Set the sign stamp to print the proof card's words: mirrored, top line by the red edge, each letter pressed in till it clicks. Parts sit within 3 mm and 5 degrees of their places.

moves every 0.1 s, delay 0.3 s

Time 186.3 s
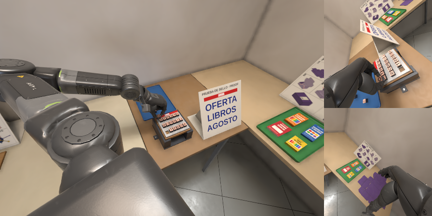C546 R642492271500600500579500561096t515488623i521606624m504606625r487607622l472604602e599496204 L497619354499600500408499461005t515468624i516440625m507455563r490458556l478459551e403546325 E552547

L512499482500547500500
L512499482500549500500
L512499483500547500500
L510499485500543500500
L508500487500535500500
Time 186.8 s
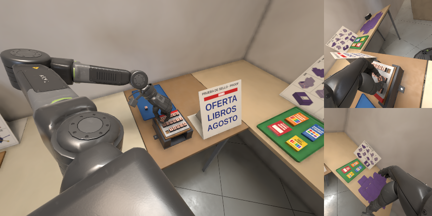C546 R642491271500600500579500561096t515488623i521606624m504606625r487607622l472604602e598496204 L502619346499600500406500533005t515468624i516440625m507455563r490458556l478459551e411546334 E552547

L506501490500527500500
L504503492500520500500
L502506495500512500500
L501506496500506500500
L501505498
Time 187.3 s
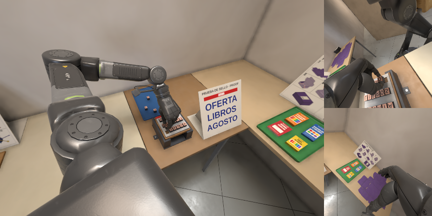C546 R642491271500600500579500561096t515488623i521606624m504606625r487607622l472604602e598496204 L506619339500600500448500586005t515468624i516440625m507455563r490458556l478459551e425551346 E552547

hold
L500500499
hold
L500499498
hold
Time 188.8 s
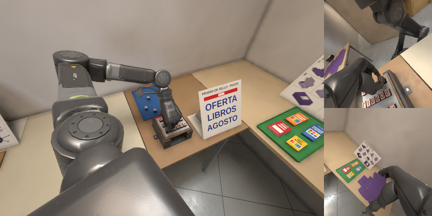C546 R642491271500600500579500561096t515488623i521606624m504606625r487607622l472604602e598496204 L507623338500600500457500590005t515468624i516440625m507455563r490458556l478459551e428553348 E552547

L500503499
L500503499
L500502499
hold
hold
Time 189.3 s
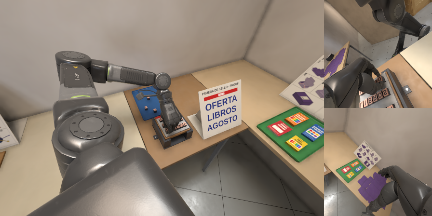C546 R642491271500600500579500561096t515488623i521606624m504606625r487607622l472604602e598496204 L507626338500600500457500590005t515468624i516440625m507455563r490458556l478459551e429554348 E552547

hold
L500503499t503482494i503517494r499499499
L500507499t503481493i503518493
L500510499m500499500
L500511498
Lt501480493i503521492
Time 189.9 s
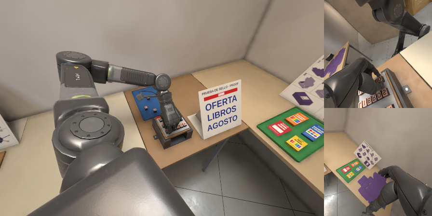C546 R642491271500600500579500561096t515488623i521606624m504606625r487607622l472604602e598496204 L507628339500600500457500590005t516468624i516440625m507455563r490458556l478459551e429554349 E552547

L499510500t502475491i504523490
Lt503473490i505525489
Li505525489
hold
L500508500t501486496i502513496
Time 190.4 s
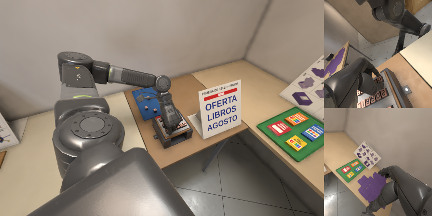C546 R642491271500600500579500561096t515488623i521606624m504606625r487607622l472604602e599496205 L507629339500600500457500590005t515468624i516441625m507455563r489457556l478459551e430554350 E552547

L500504500t499500500i500500501
L500501500t500501500i500499500
L500499500t500501500i500498500
L500498500t501502500
Lt500502500i500499500
L500496499i500499499
L500494498
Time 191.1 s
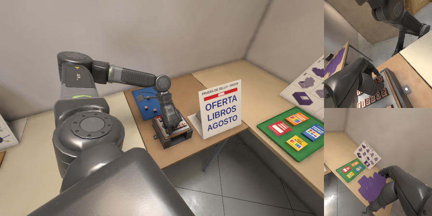C546 R642491271500600500579500561096t515488623i521606624m504606625r487607622l472604602e598496204 L507628338500600500457500590008t515470624i516438625m507455563r490457556l478459551e429554349 E552547

L500488498t500503500i499495499m500501502r500501501l500501501
L500480498501500500500i499495500m500499504r500501502l501502503
L502471497t500506500i500493501m500500505r500502506l501502505
L504466493i500495501m500501507r500501504
L507463488t500506501i500494501m500502506
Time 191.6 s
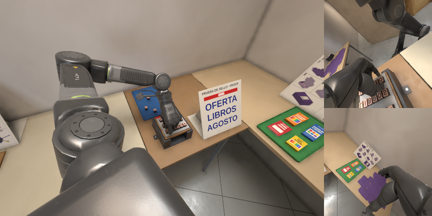C546 R642491271500600500579500561096t515488623i521606624m504606625r487607622l472604602e598496204 L507626338500600500457500590012t515472624i516436624m507455563r490458556l478459551e429554348 E552547

L509463483t500505500i500495500m499501505r500500502l500500502
L512463480t500505500i500495500
L513463479t500505500i500495500m500500502r500500502l500500502
L513464480r500500502
Re501500500 L512468480t500505500i500495500r500500502l501500502e510494506
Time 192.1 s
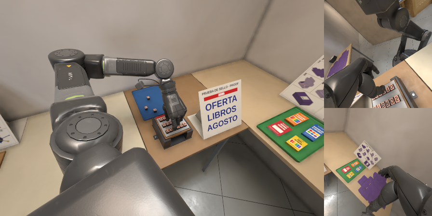C546 R642491271500600500579500561096t515488623i521606624m504606625r487607622l472604602e598496204 L510608333500600501457499590025t515481624i515426625m506456573r490459562l478461557e427552348 E552547

L510475483t500504500r500500502
L507484488t500506500i500495500r500500502
L503492493i500496500
hold
hold
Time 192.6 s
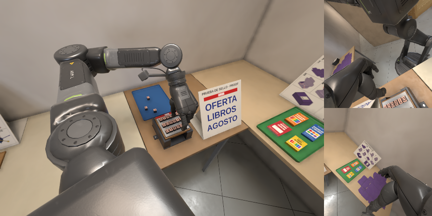C546 R642491271500600500579500561096t515488623i521606624m504606625r487607622l472604602e598496204 L515594325500600501457499590034t515487624i515419625m506456574r490459565l479461559e432550350 E552547

hold
hold
L500499498
hold
hold
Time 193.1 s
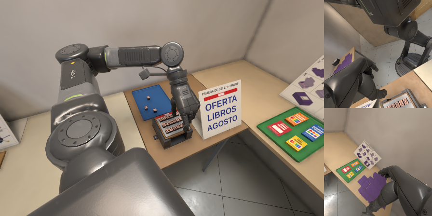C546 R642492271500600500579500561096t515488623i521606624m504606625r487607622l472604602e598496204 L516592324500600500457499590040t515491624i515415625m506456574r490459566l479461559e433550351 E552547

hold
hold
hold
hold
hold
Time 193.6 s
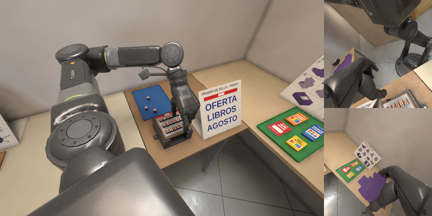C546 R642492271500600500579500561096t515488623i521606624m504606625r487607622l472604602e598496204 L516592324500600500457499590040t515491624i515415625m506456574r490459566l479461559e433550351 E552547

done
